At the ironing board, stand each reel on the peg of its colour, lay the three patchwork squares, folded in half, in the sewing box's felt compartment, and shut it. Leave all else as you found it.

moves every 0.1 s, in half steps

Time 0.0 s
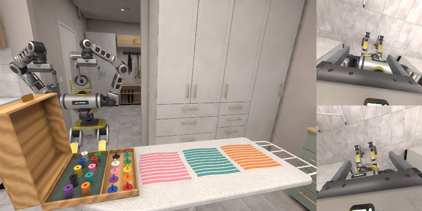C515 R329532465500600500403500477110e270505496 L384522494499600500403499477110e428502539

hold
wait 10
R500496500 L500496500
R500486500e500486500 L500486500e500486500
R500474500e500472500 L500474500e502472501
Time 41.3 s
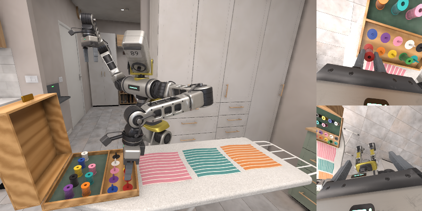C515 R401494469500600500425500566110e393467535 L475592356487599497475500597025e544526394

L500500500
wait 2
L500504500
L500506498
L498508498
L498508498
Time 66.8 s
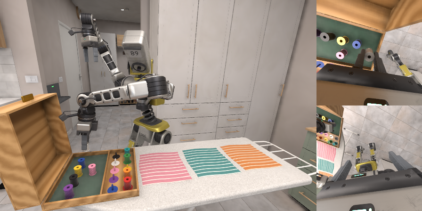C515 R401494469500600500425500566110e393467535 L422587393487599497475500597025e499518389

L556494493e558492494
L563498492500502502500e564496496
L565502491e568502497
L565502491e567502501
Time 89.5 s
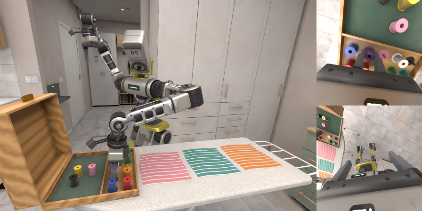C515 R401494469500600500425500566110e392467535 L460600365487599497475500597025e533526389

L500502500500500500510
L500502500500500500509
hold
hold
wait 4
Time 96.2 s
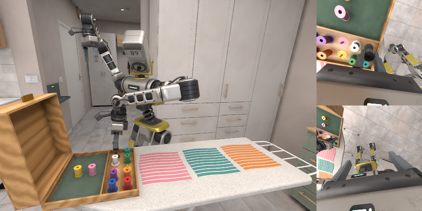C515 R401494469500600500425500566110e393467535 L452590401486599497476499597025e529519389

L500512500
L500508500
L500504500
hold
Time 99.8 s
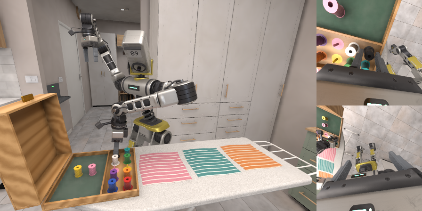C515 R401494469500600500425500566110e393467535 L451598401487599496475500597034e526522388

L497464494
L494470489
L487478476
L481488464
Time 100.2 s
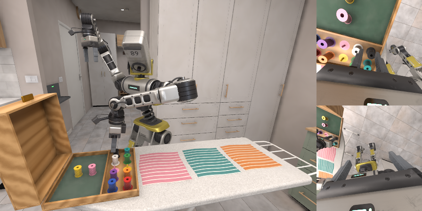C515 R401494469500600500425500566110e393467535 L449592397487599496475500597034e526520389

L476494455e484490498
L473498451
L471500449
L471502447
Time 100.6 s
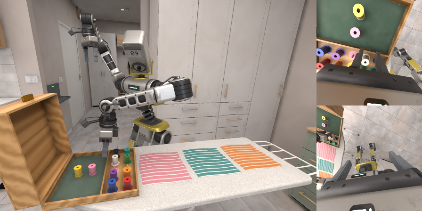C515 R401494469500600500425500566110e393467535 L444592386487599497475500597034e522519388

L471500447
L473500449
L476504455500502502500
L479508460
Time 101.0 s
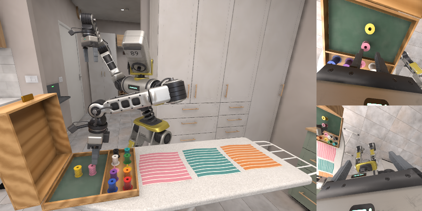C515 R401494469500600500425500566110e393467535 L438592375486599497476500597034e516521387

L484512472
L492520483
L497524492e492504499
L500526498
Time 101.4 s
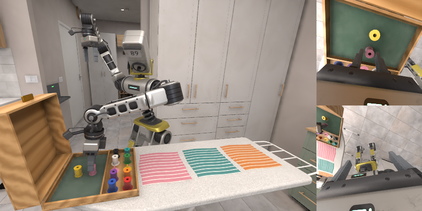C515 R401494469500600500425500566110e393467535 L436597372486599497476500597034e512523387

L498522500
L500520500
L500512500
hold
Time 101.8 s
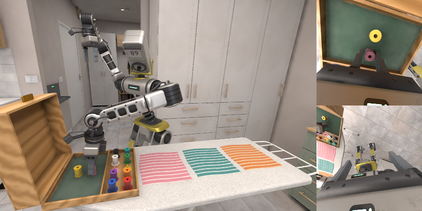C515 R401494469500600500425500566110e392467535 L436600372486599497476500597034e512524386

hold
hold
L500500500500500500486
hold
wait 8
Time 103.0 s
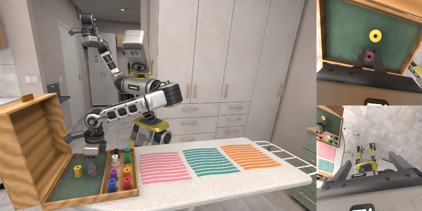C515 R401494469500600500425500566110e392467535 L436600372486599497476500597026e512524386

L500482500
L500464500
L500458500
L502460500
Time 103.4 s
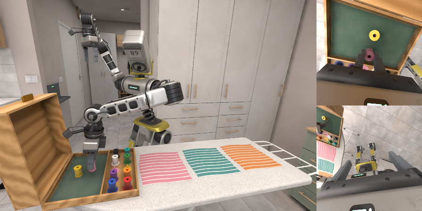C515 R401494469500600500425500566110e392467535 L436594372486599497476500597026e513522387

L506464501
L515468504
L529476506e529484504
L542486511
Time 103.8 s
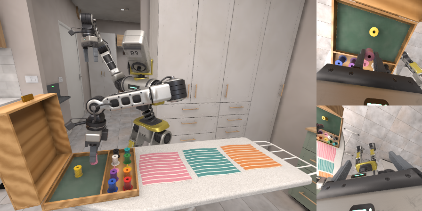C515 R401494469500600500425500566110e392467535 L440587373486599497476500597026e517519387

L552496513
L558500512500498498500
L556502513
L548504512
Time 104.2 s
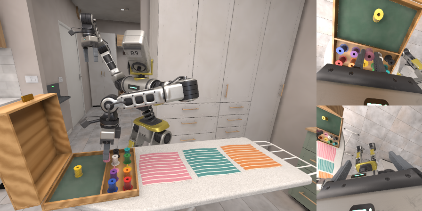C515 R401494469500600500425500566110e392467535 L452586376486599496475500597026e529520389

L533508508
L521510503
L508514503502500500500
L502514502
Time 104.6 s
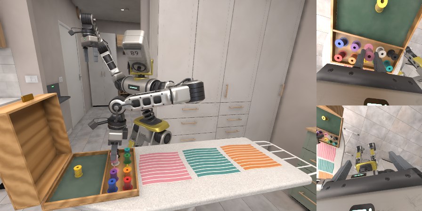C515 R401494469500600500425500566110e392467535 L457588377487599497475500597026e534522390

L500514500
L500512498
L500508498
L500504500
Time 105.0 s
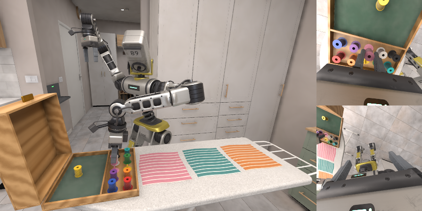C515 R401494469500600500425500566110e392467535 L457591377487599497475499597026e534522390

hold
hold
hold
L500502500
L500506500
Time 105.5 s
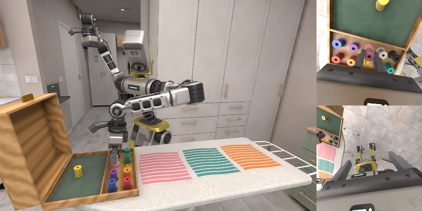C515 R401494469500600500425500566110e392467535 L457592377487599497475500597026e534523390

L500508500
L500508500
L500508500
L500508500
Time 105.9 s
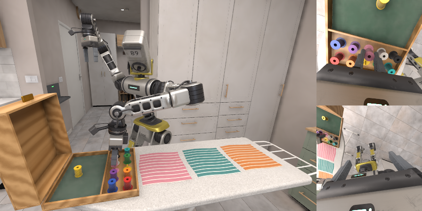C515 R401494469500600500425500566110e392467535 L457593377487599497475499597026e534523390

L500510500
L500512500
L500512500
L500512500
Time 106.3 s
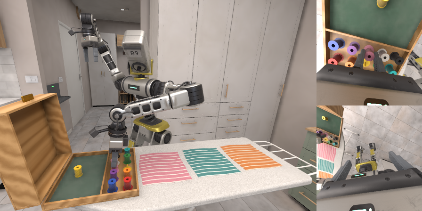C515 R401494469500600500425500566110e392467535 L457596377487599497475499597026e533524390

L500510500
L500510500
L500512500e500494500
L500512500
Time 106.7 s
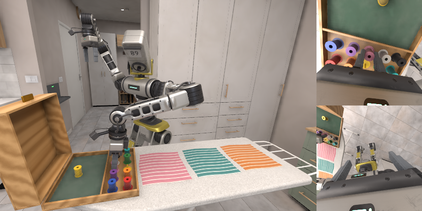C515 R401494469500600500425500566110e392467535 L457599377487599497475500597026e533524390

L498510500
L500510502
hold
L500502500
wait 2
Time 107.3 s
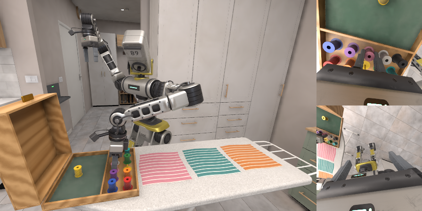C515 R401494469500600500425500566110e392467535 L457600377487599497475500597026e532524389

L500502500500502500510
L500502500498502500509
hold
hold
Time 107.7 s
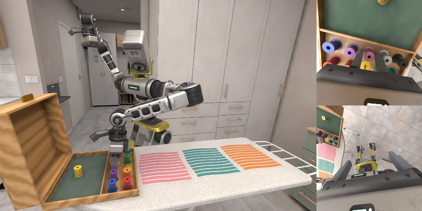C515 R401494469500600500425500566110e392467535 L457600377487599496476500597035e532524389

hold
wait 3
L500482500
L500466498
L494464497
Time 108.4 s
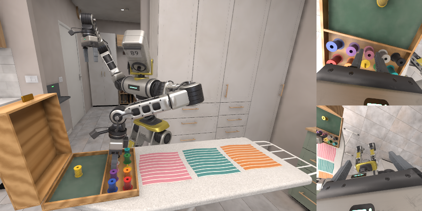C515 R401494469500600500425500566110e392467535 L457598377486599496476500597035e533523390

L486472498
L471480494
L458488489502498500500
L448494489
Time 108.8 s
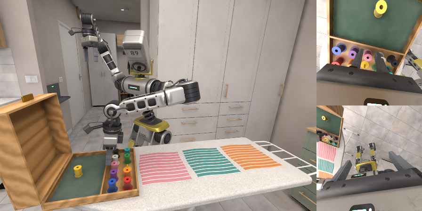C515 R401494469500600500425500566110e392467535 L451592376487599497475500597035e528522389

L442498488
L442500486
L439500484e437494496
L440500486
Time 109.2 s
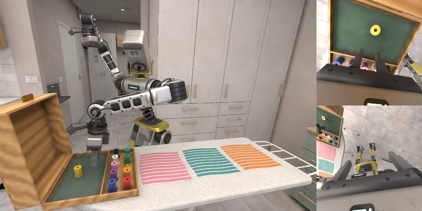C515 R401494469500600500425500566110e392467535 L438592372487599497475499597035e514521387

L442500486
L448504487
L454506490
L467514492
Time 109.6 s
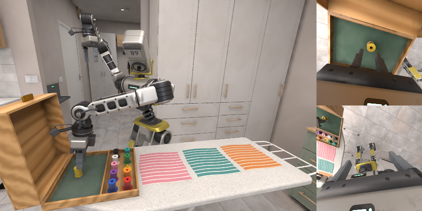C515 R401494469500600500425500566110e392467535 L426592369487599497475499597035e502522387

L481520494
L492524497
L498524500
L500524500
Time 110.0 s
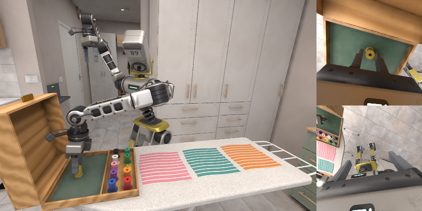C515 R401494469500600500425500566110e392467535 L424597369487599497475499597035e499525387

L500520500
L500512500
hold
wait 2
L500500500500500500486
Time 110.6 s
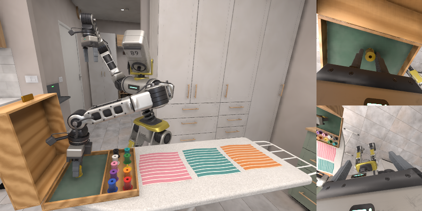C515 R401494469500600500425500566110e392467535 L424600369487599497475500597035e499526387

hold
hold
hold
hold
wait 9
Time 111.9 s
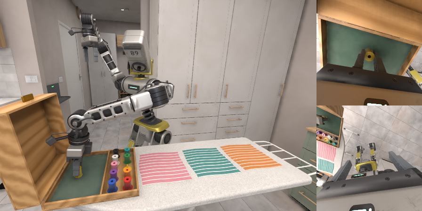C515 R401494469500600500425500566110e392467535 L424600369487599497475500597025e499526387

L500482500e502484502
L500464500
L500458500
L502460500
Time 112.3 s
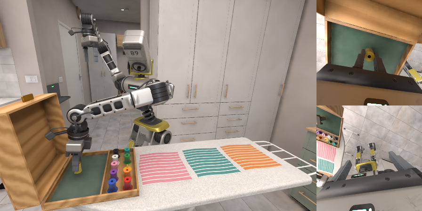C515 R401494469500600500425500566110e392467535 L424594369486599497475500597025e499523388

L506462501
L514468502
L527478507
L540488509
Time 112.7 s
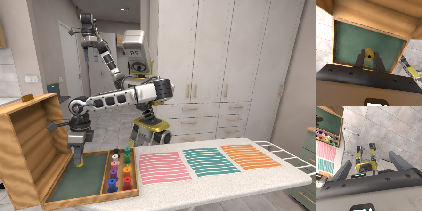C515 R401494469500600500425500566110e392467535 L427587370486599497475500597025e504520387

L550496512
L558498514e559490500
L560500514
L558500514
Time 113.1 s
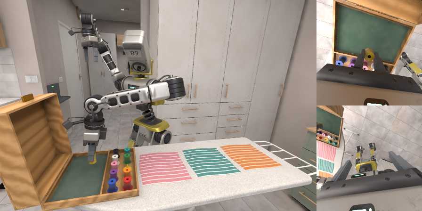C515 R401494469500600500425500566110e392467535 L439586373486599497475500597025e516519387

L558502514
L558500514
L560500514
L560500514
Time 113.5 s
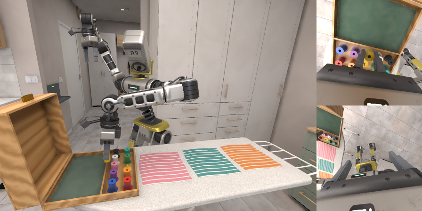C515 R401494469500600500425500566110e392467535 L450587375486599497475500597025e530520389

L558500512
L558502512
L554504513
L544504510500500500500
